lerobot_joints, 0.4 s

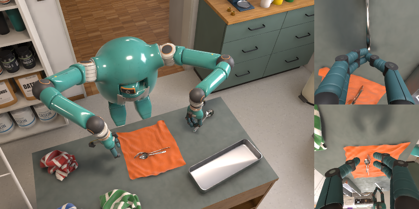R joints 141 73 -109 92 -52 73 39, 542 -191 989, -1 26 -96, -100 1 1, 30, tips 0 -24 146, 12 23 147, -12 23 146. L joints 105 76 -66 112 -82 95 84, 475 235 913, -1 4 -100, 91 41 0, 0, tips 0 4 144, 12 -5 146, -12 -5 146. Torso joints 388. Base. Camera 1252 -234 2101, -62 21 -76, 33 94 -1
{"right_j1.pos": 141.3, "right_j2.pos": 73.1, "right_j3.pos": -108.6, "right_j4.pos": 91.8, "right_j5.pos": -51.6, "right_j6.pos": 73.4, "right_j7.pos": 38.8, "right_grip.pos": 24, "right_thumb_x.pos": 0.0, "right_thumb_y.pos": -24.3, "right_thumb_z.pos": 145.6, "right_index_x.pos": 11.5, "right_index_y.pos": 23.0, "right_index_z.pos": 146.6, "right_middle_x.pos": -11.5, "right_middle_y.pos": 23.3, "right_middle_z.pos": 146.5, "left_j1.pos": 104.6, "left_j2.pos": 76.4, "left_j3.pos": -65.9, "left_j4.pos": 111.7, "left_j5.pos": -81.8, "left_j6.pos": 94.9, "left_j7.pos": 84.5, "left_grip.pos": 0, "left_thumb_x.pos": 0.0, "left_thumb_y.pos": 3.8, "left_thumb_z.pos": 144.0, "left_index_x.pos": 11.5, "left_index_y.pos": -4.6, "left_index_z.pos": 145.7, "left_middle_x.pos": -11.5, "left_middle_y.pos": -5.0, "left_middle_z.pos": 146.0, "t1.pos": 387.6, "forward.pos": 0.0, "left.pos": 0.0, "turn_left.pos": 0.0}

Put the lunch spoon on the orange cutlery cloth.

{"right_j1.pos": 141.3, "right_j2.pos": 73.1, "right_j3.pos": -108.6, "right_j4.pos": 91.7, "right_j5.pos": -51.6, "right_j6.pos": 73.4, "right_j7.pos": 38.8, "right_grip.pos": 24, "right_thumb_x.pos": 0.0, "right_thumb_y.pos": -24.8, "right_thumb_z.pos": 145.6, "right_index_x.pos": 11.5, "right_index_y.pos": 23.4, "right_index_z.pos": 146.5, "right_middle_x.pos": -11.5, "right_middle_y.pos": 23.5, "right_middle_z.pos": 146.4, "left_j1.pos": 102.5, "left_j2.pos": 80.6, "left_j3.pos": -65.0, "left_j4.pos": 112.6, "left_j5.pos": -80.8, "left_j6.pos": 92.4, "left_j7.pos": 87.1, "left_grip.pos": 0, "left_thumb_x.pos": 0.0, "left_thumb_y.pos": 3.6, "left_thumb_z.pos": 143.8, "left_index_x.pos": 11.5, "left_index_y.pos": -3.7, "left_index_z.pos": 145.2, "left_middle_x.pos": -11.5, "left_middle_y.pos": -4.3, "left_middle_z.pos": 145.8, "t1.pos": 387.6, "forward.pos": 0.1, "left.pos": 0.0, "turn_left.pos": 0.0}
